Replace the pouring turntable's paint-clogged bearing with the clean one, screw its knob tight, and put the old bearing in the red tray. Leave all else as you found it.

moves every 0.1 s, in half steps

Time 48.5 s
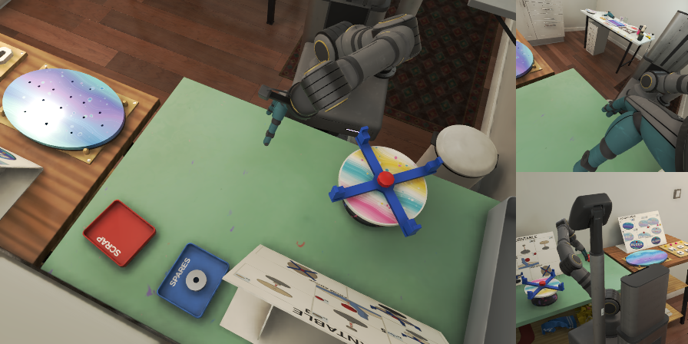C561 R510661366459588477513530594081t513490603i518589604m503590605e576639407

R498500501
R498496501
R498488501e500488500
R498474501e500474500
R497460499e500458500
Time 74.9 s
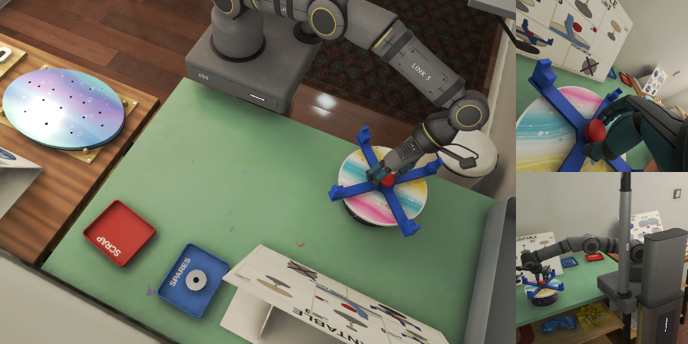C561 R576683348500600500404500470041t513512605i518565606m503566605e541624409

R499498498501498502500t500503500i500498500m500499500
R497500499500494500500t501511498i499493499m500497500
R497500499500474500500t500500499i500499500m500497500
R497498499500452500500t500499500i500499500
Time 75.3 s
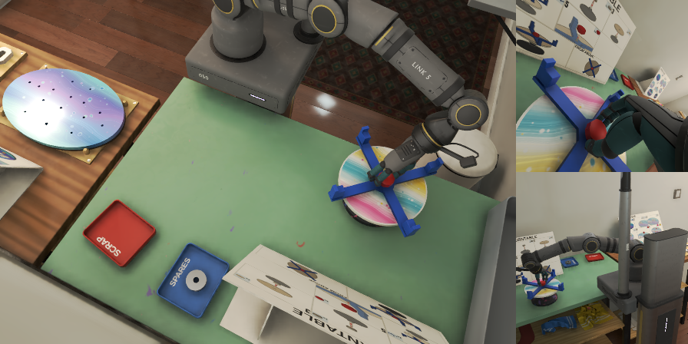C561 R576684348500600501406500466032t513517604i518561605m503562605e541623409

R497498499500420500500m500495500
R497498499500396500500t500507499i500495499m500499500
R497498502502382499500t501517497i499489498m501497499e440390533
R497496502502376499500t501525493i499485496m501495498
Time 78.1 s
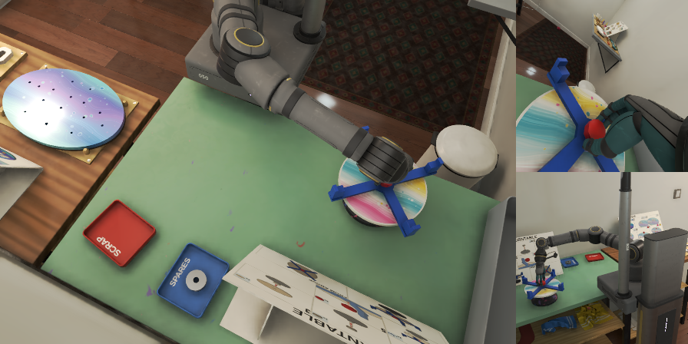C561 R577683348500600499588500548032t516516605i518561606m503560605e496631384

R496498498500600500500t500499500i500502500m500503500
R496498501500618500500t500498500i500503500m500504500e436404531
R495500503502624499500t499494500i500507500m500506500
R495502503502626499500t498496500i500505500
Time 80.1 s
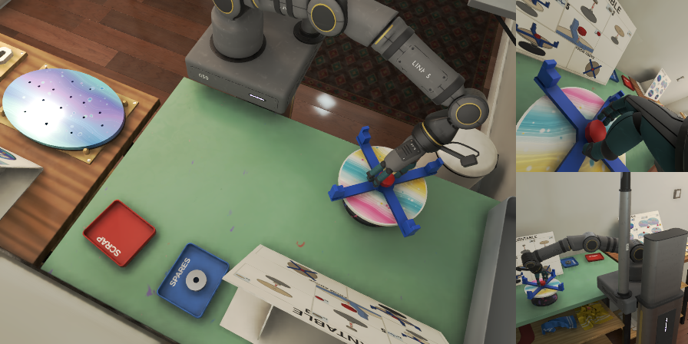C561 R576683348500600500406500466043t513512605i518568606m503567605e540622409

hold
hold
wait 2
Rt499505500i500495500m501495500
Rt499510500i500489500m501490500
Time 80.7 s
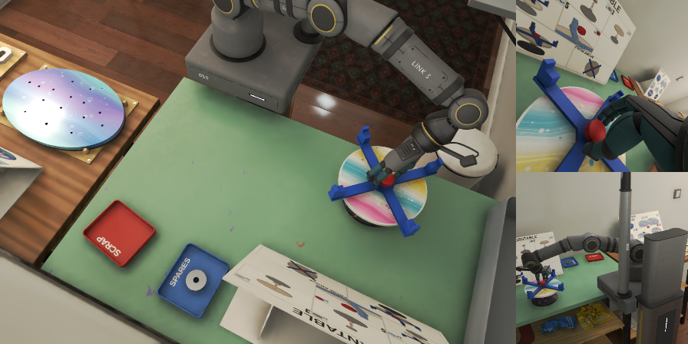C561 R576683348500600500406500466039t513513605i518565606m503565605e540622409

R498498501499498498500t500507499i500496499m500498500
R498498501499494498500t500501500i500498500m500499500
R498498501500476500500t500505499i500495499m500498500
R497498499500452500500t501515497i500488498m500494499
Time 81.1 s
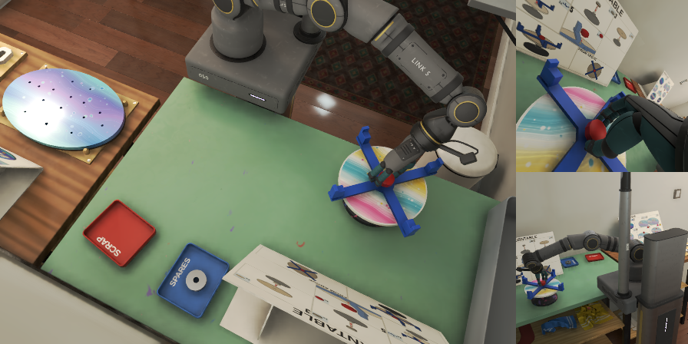C561 R576683348500600500409500458031t513517605i518561605m504561605e540620410

R497498499500422500500t502524493i499483496m500491498
R497498499500400500500t502526492i499483495m500492497
R496498501502386499500t502527491i499483495m500491497
R496496501502380499500
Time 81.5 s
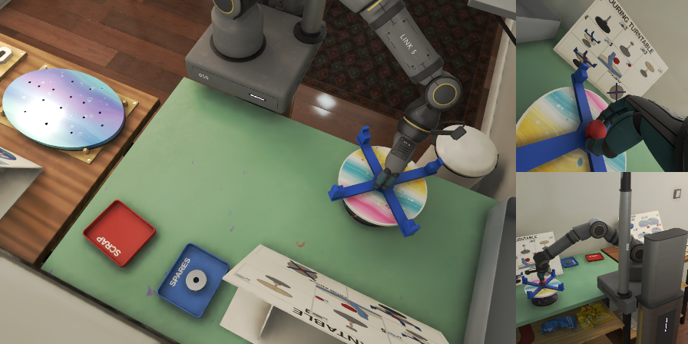C561 R576684348500600500447500415028t514518604i517559605m503559605e534604415

R496496501502378499500
R496496501500378500500t500526492
R494498499500378500500
R494498499502378499500
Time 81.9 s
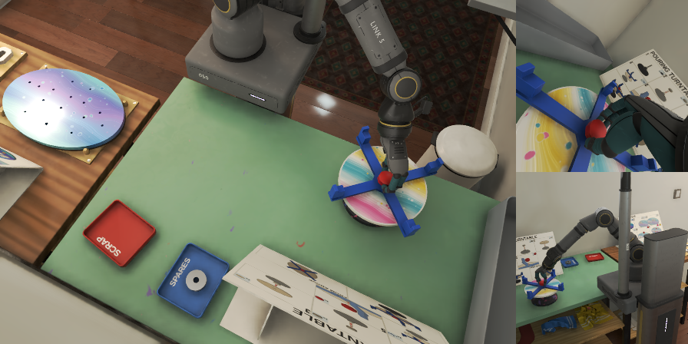C561 R576683348499600500518501402028t514519605i517559605m503559605e523593418

R494500499502382499500
R494502499502386499500t499523493i500483495m501493498
R496502501502386499500t498521493i500484495
R496500498502386499500i500484496e345594373
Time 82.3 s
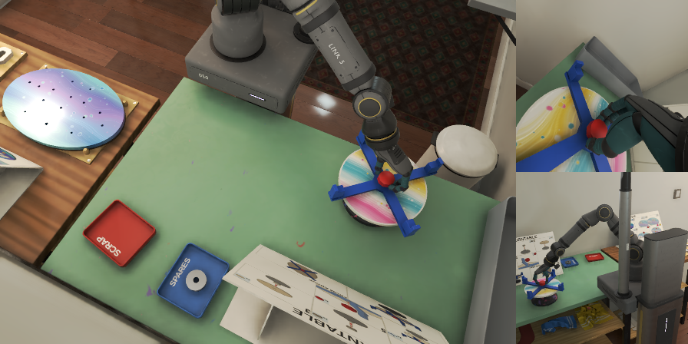C561 R576684349497600500577502436028t512520604i518560605m503561605e505593406

R497496495502384496500
R496494493502382496500t502524492i499482495m501490497
R496494493502380496500t503525492i499483495
R496496493502380496500
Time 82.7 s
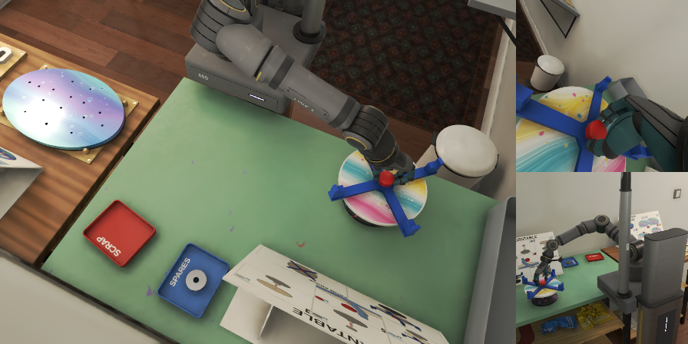C561 R576683349498600499600502501028t512518604i518559605m504559605e486616388

R496496493503390498500
R497496495503408498500
R496496498503438498500
R496496498502468499500
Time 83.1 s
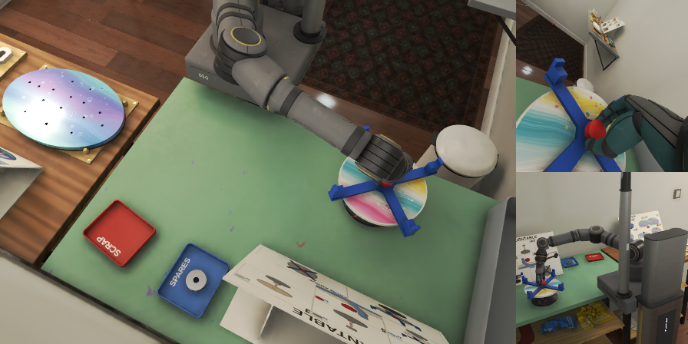C561 R576683348500600499587500550028t514518604i518559605m504559605e495630384

hold
hold
hold
Rt499518495i499489497m500495498
R497496495500512500500t500504500i500497500m500499500
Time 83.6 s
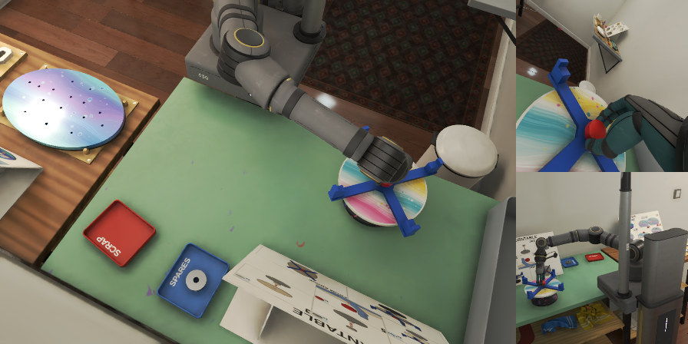C561 R576683348500600499585500552029t514518604i518559605m504559605e496631384

R497496495500544500500t500499500i500501500m500501500
R497496495500580500500t500499500i500501500m500501500
R495498496502608499500t500499500i500502500m500502500e431422522
R494500499502620499500t500498500i500502500m500503500
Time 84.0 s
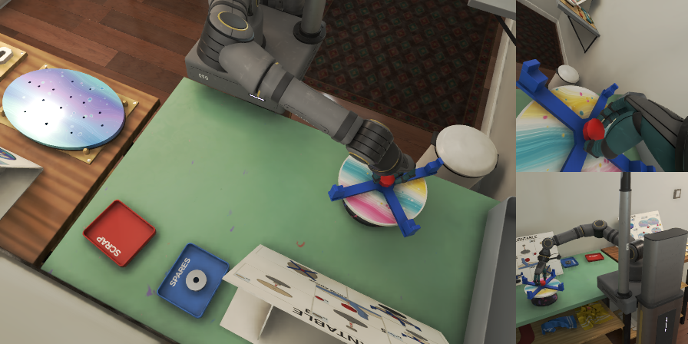C561 R576683348499600498598501518033t514515605i518561606m504560605e488623385

R495502503502624499500t500494500i500506500m500507500
R495502503502624499500t499494499
R495502503500622500500t499497500
R494496499499618498500
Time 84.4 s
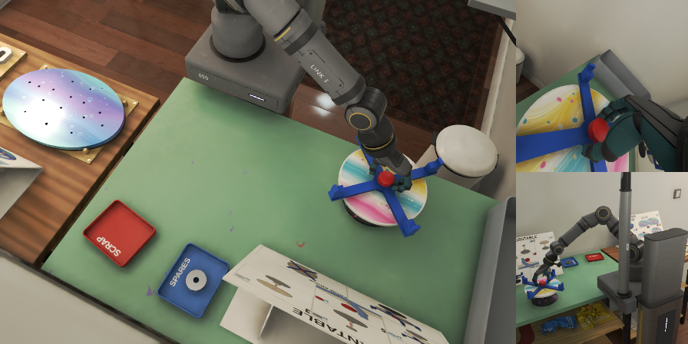C561 R576685349498600501580503440044t513510604i518567606m504567605e496600398

R498490497498616497500t500501500e641430617
R497484495496618498500t500501500e620468596
R498488494497620499500
R499490496496624501500
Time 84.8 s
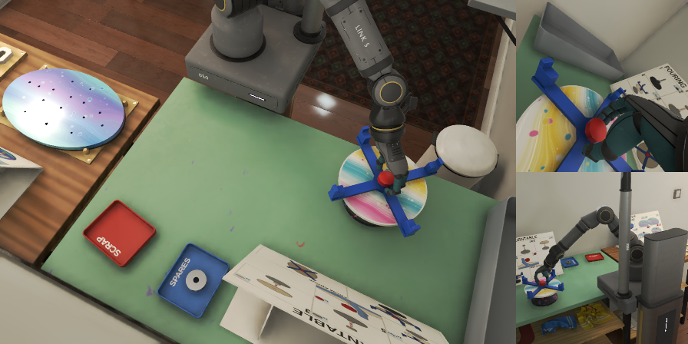C561 R576683348500600502523502403044t513511605i518567606m504567605e517591415

R501496497497624502500
R500498500497626502500
R498500501499624503500
R498500501499624503500
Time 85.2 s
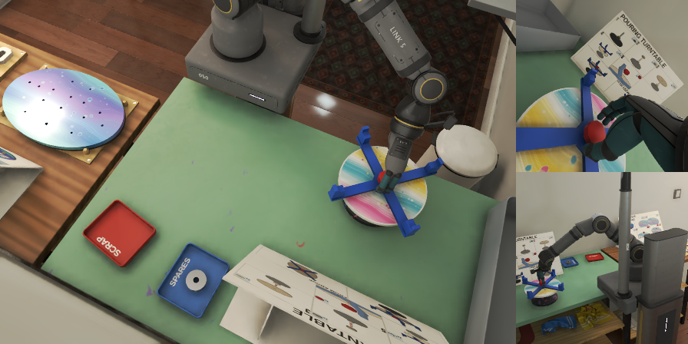C561 R576683348501600500451501413044t513511605i518567606m504567605e529599416

R499500503499622503500
R499502503501618502500
R498502504501594502500
R497502502501556502500
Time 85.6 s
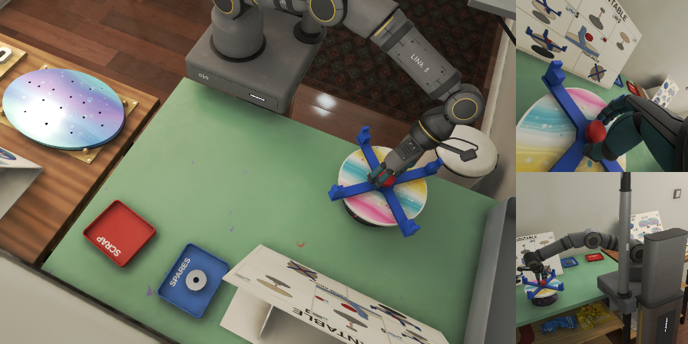C561 R576683348501600500410500456044t513511605i518567606m504567605e539617410

R497500502
hold
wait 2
Rt500506500i500494500m500495500
Rt500511500i500489500m500490500
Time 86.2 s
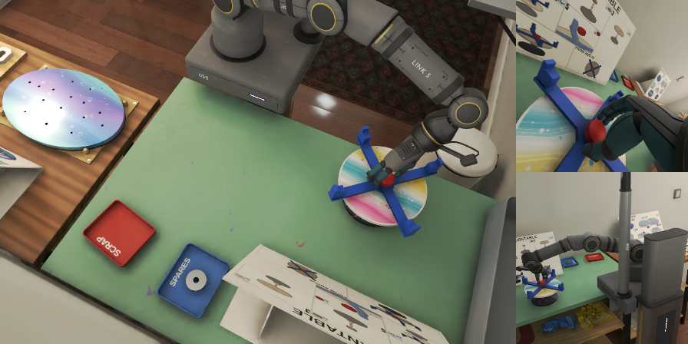C561 R576683348500600500406500465043t513511605i518567606m504567605e540621409

R498500501502498499500t500507499i499496499m500498500
R498500501502494499500t500501500i500498500m500499500
R498498501500476500500t500504499i499494499m500499500
R496498501500454500500t501514497i499487497m500494498
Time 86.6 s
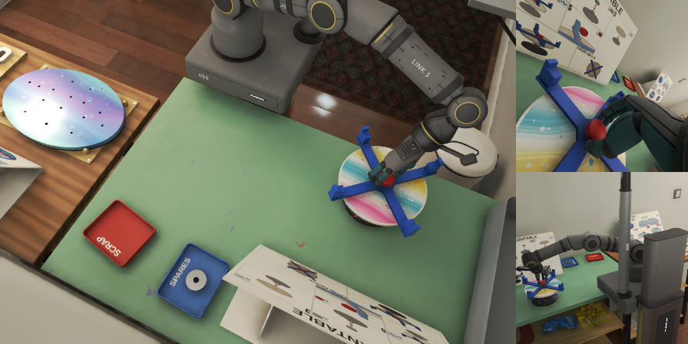C561 R576683348500600501408500461032t513517604i518561606m504562605e540620410

R496498501500422500500t501523494i499483496m500491498
R496498501500400500500t500519495i500486496m500494498
R496496501499386498500t500522494i500485496m500494499
R496496501500380500500t501524492i500484495m500494498
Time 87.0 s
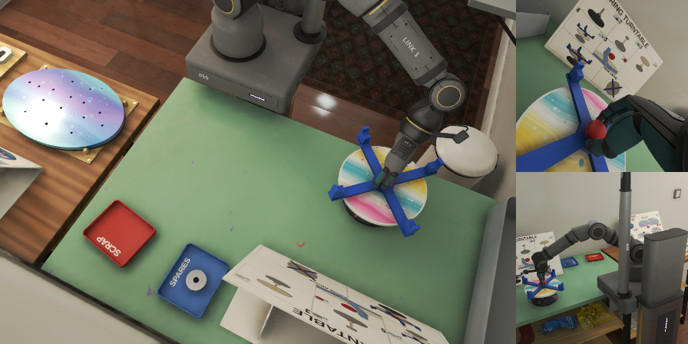C561 R576683348500600500433500426029t514518604i518559605m504559605e534604415

R496496501502380499500t501525492i499483495
R496498501502378499500
R496498501502380499500t500525492
R496498501500380500500
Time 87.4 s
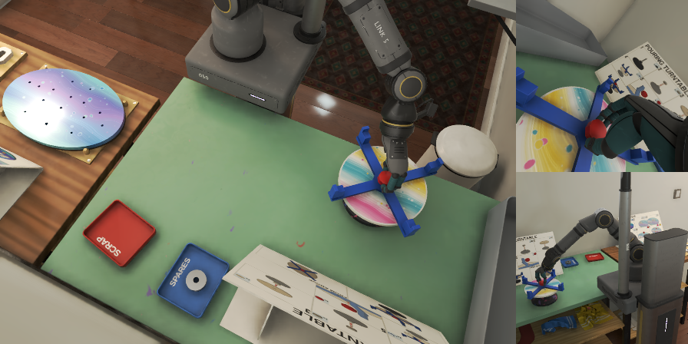C561 R576683348500600501508501400028t514519604i518559605m503559605e522593417

R496500501500384500500
R494500499502386499500
R494502499502386499500
R496500498502384499500t500523493m501491498e344592371
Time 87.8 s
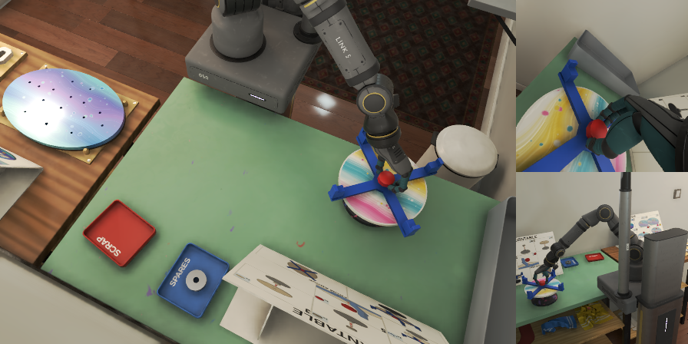C561 R576684349498600500569502428028t513520604i518560605m503561605e506593407

R498496497501380497500
R496494493502380496500
R496494493502380496500
R496496493502380496500
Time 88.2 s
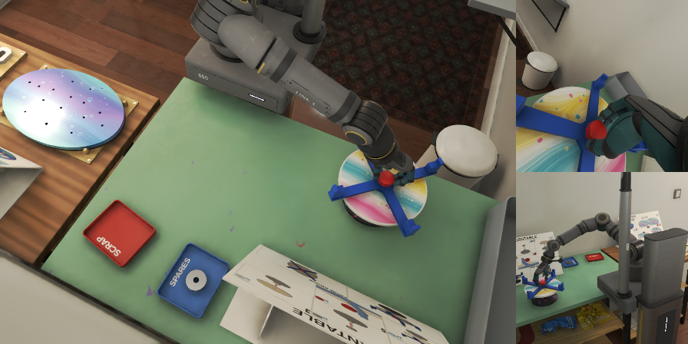C561 R576683349498600499600502491028t512518604i518559605m504559605e486616388

R497496495502392496500
R495496496503410498500
R496496498502442499500
Ri499484495m500494498
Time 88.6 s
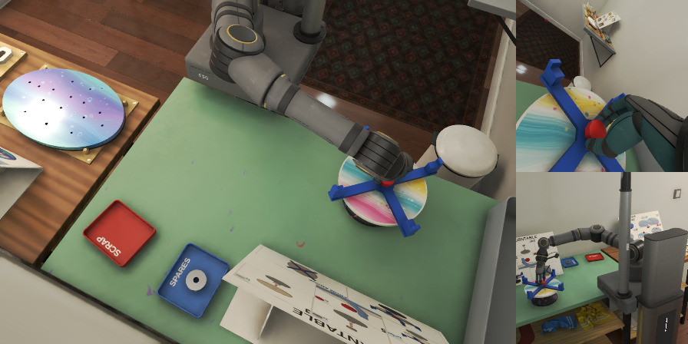C561 R576683348500600499589500545028t514518604i518559605m504559605e494630384

hold
hold
R498496497500502500500t500520494i499486496m500494498
R498496497500512500500t500509498i500494499m500498499
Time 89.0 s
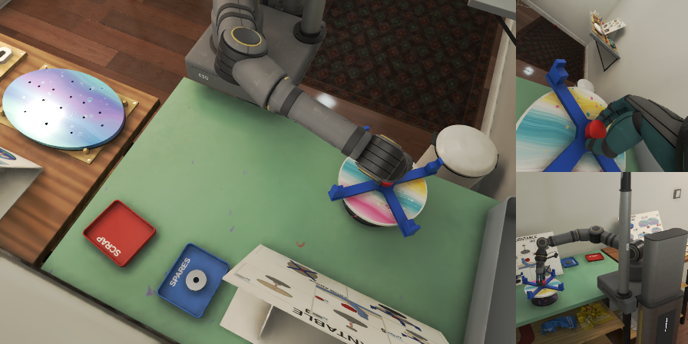C561 R576683348500600499587501548028t514518604i518559605m503559605e495630384

R497496495500544500500t500499500i500501500m500501500
R497496495500580500500t500499500i500501500
R496496498500608500500t500499500i499502500m500502500e440416526
R496498501502620499500t500498500i499501500m500503500
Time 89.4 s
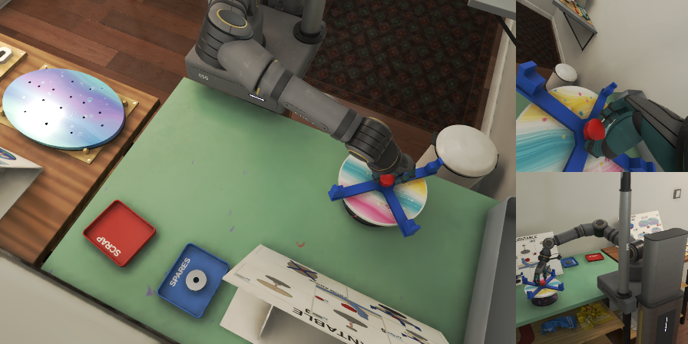C561 R576683348499600499599502513033t513516605i518562606m503561605e488622386

R497502502502622499500t500496500i500504500m500505500
R497504502502622499500t500494499i500507499m500506500
R497502502500620500500t500496500m500504500
R494496499499618498500i500503500
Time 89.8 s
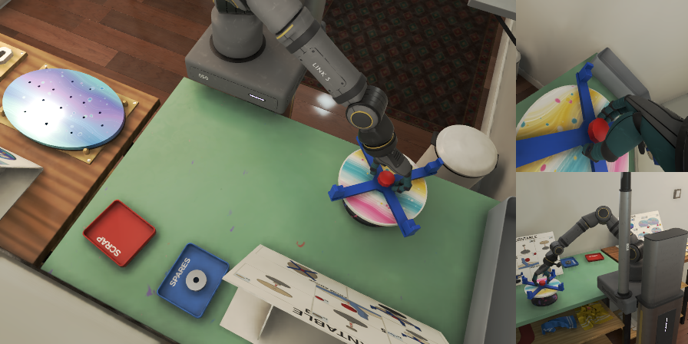C561 R576685349498600502578503437044t513511604i518568605m503567605e496599398

R496488498496618498500
R497486495496620498500t499501500i500499500
R499486496496624501500e598502564
R499492496496624501500
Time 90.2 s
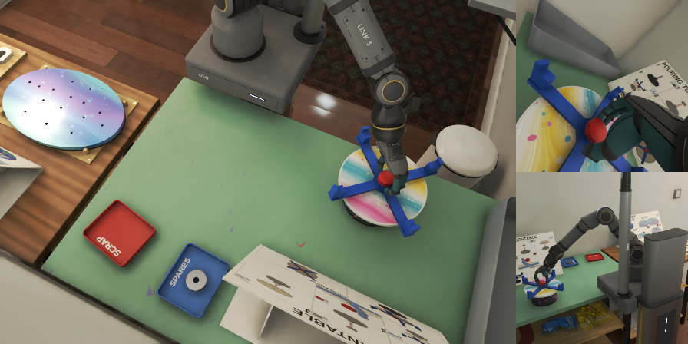C561 R576683348501600502518502402044t513511604i518567605m503567605e518591416

R499496498497626502500
R498500501498624504500
R499500503499624503500
R499500503499624503500
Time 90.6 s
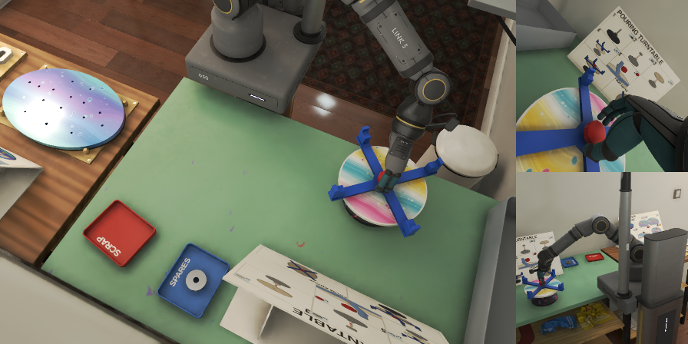C561 R576683348501600500447501415043t512511604i518567605m503567605e530600416

R499500503499620503500
R499502503501614502500
R498502504501590502500
R497502502501554502500
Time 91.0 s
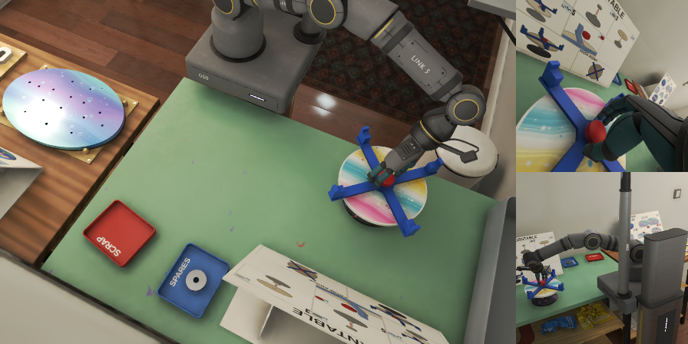C561 R576683348501600500407500464043t512511604i518567605m503567605e539618410

R497500502
hold
hold
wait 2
Rt500503500i500497500m500497500
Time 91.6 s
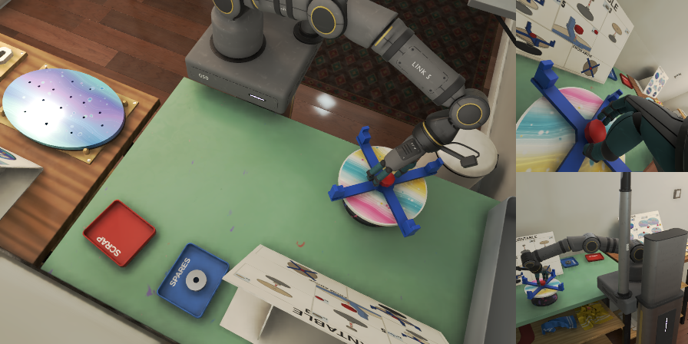C561 R576683348500600500405500468043t512511604i518567605m503567605e540623409

R496500501502498499500t500508500i500492500m500492500
Rt500502500i500499500m500499500
R497500499500494500500t501510498i499494499m500497499
R497498499500476500500t500499500i500497500m500496500
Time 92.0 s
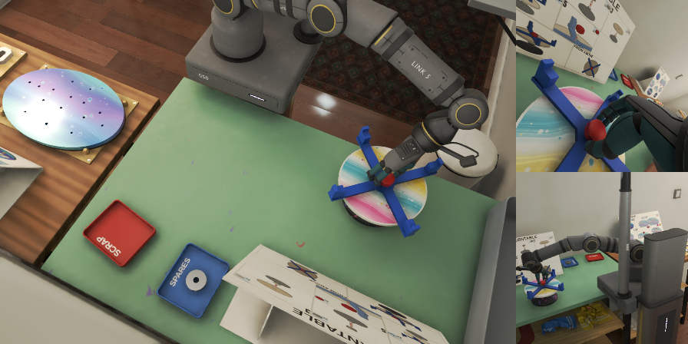C561 R576683348500600500406500466033t513517604i518562605m503563605e540622409

R497498499499452498500m500495500
R496496501499424498500i500502501
R498498501499400498500t500507499i500498500m500500499
R498498501500386500500t501519496i499491498m500498499
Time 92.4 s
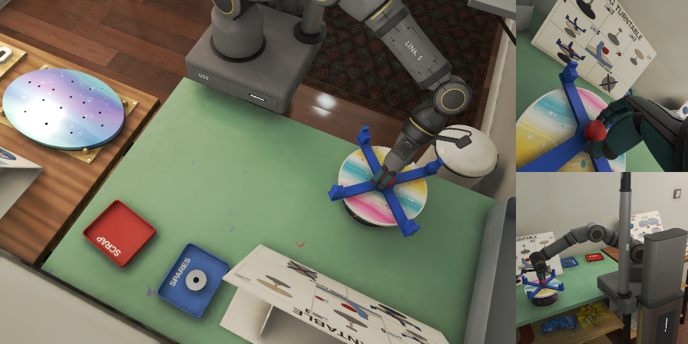C561 R576683348500600500431500427032t513516604i518561605m503559605e536608414

R498498501500382500500t502526493i499484496m500494498
R496498501500380500500m500492498e432426514
R494496499500380500500t501524493i500483495m501491497
R494496499502380499500
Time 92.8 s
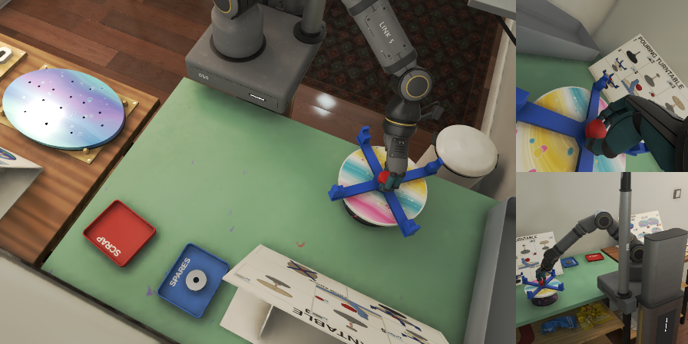C561 R576683348500600500496500400028t514519604i518560605m503558605e525595417

R494498499502382499500
R496500501502382499500
R496502501502384499500
R496502501502386499500
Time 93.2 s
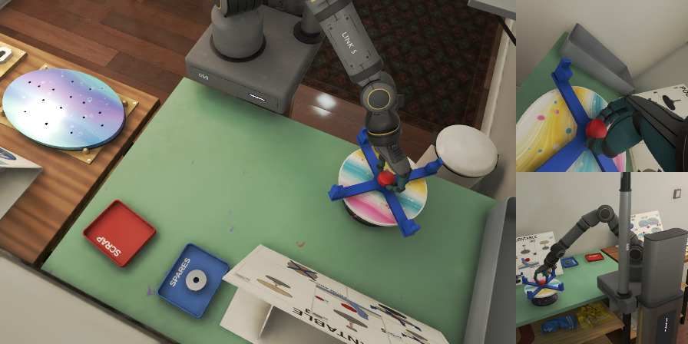C561 R576683349498600500562501421028t514520604i519561605m504560605e511591411

R497500499502386499500
R498496497502386499500
R497494495502382496500
R497494495502382496500
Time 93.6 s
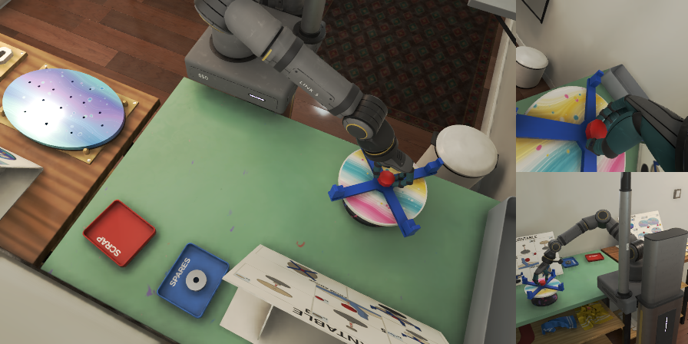C561 R576683349498600499598502479028t513519604i519560605m504559604e489607392

R497496495502382496500
R496496498503394498500
R496496498503410498500
R497496499504442499500
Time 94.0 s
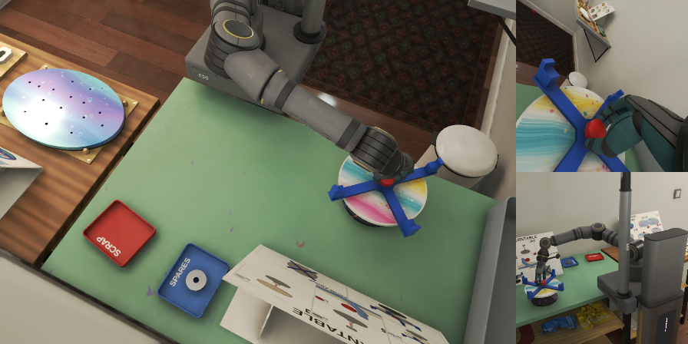C561 R576683348499600498594501534028t514519604i519560605m504558604e491627384

R496494498503470501500
R496492498
R496490498
hold
hold
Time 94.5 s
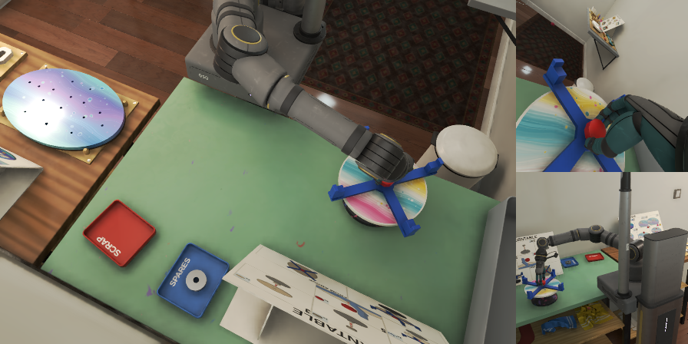C561 R576683348499600499589501546028t515519604i519560605m504558605e495629384

R497494499502504499500t499515496i499490498m500495499
R497498499502512499500t500503500i500498500m500499500
R496498498502542499500t500499500i500501500m500501500e463482503
R496498498500576500500t500499500i500501500m500501500
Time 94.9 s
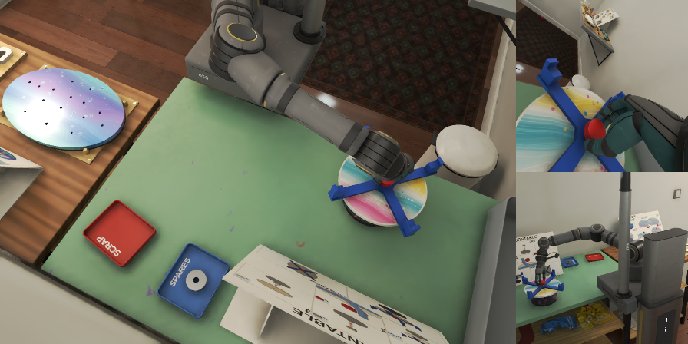C561 R576683348499600499594501534031t514517605i519561605m504560605e493628384

R496498501500602500500t500499500i500502500m500502500
R495498503500612500500t500498500i500502500m500503500
R496502505502616499500t500493500i499507500m500507500
R497502502502610499500t499495500i499506500m500506500
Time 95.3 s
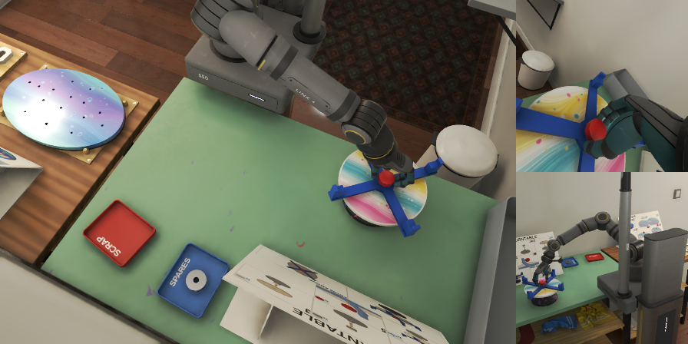C561 R576683348498600500595502469040t514513605i519566606m504564605e487611390

R497496499501578497500i499503500
Rt499500500
hold
hold
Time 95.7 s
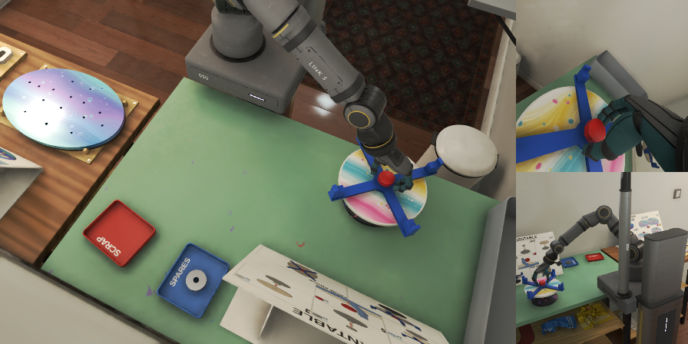C561 R576683348499600500584501446043t513511605i518568605m504567605e495599398

R498500501500500500500
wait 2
Rt500503500i500497500m500497500
R497498499499500498500t500509500i500491500m500492500
R497496499499498498500t500503500i499498500m500499500
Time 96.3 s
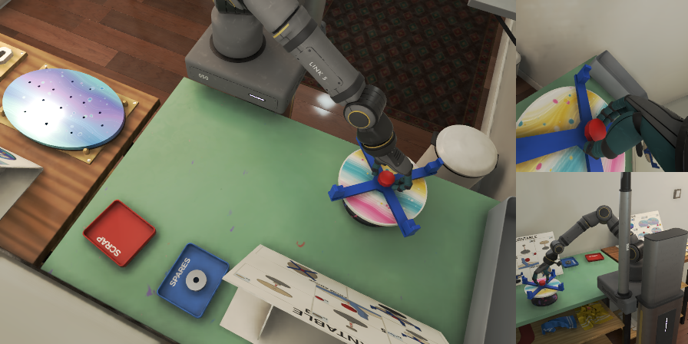C561 R576683348500600500584500446034t513516605i518563606m504563605e495599399

R497498499499494498500t500512498i499493499m500497499
R498498501500478500500t499500500i500499500m500497500
R500500500500460500500i500499500
R499498498500432500500m500496501
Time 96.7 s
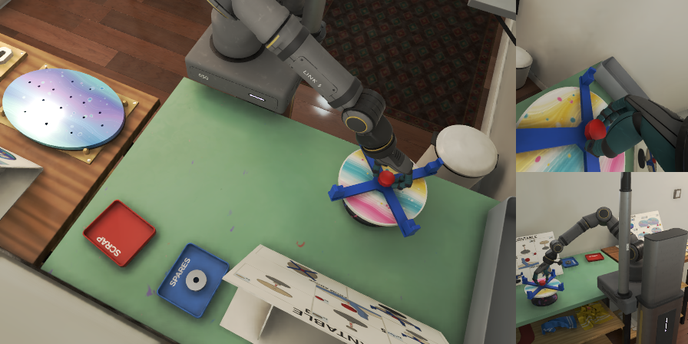C561 R576683348499600500591500460033t513516605i518562606m504560605e492602396

R499498498500412500500t500508498i500495499m500499499
R496496498499398498500t501519495i500489497m500497498
R497496499501396497500t502527491i499484495m500494497
R497496499501408497500t502526492i499484496
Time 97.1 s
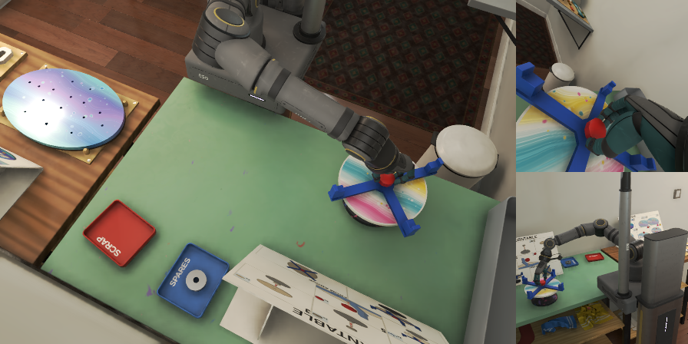C561 R576683348500600500599500517028t514520604i518561605m503560604e486622386

R498496501502426499500i499483495m500493498
R498494501500454500500
R498496501i500482495
R500494500
